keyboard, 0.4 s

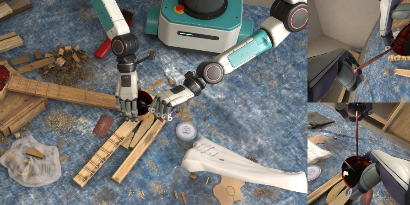R 21 1383 952, 25 97 -4, -14 0 -99, 93, tips 17 -6 122, 22 110 114, 4 102 123, -12 103 120, -28 101 98. L 87 1281 823, -29 76 -58, 87 47 18, 0, tips 18 -38 104, 19 -55 103, 7 -32 70, -8 -29 64, -17 -31 56. Camera 1551, 5 82 57, 100 -6 0

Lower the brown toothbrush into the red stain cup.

R> x11 ring -1 1 0 L> a10 f30 w21
